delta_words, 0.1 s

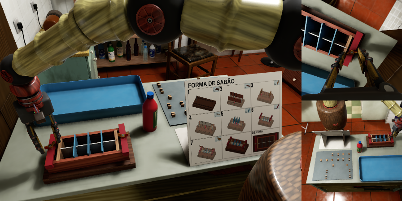R -338 563 500, 1 100 0, -78 1 -62, 44. Base. Camera 678, 1 61 79, 100 -1 0

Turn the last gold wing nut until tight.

R right 7 up 17 near 6 close 40 B500500500
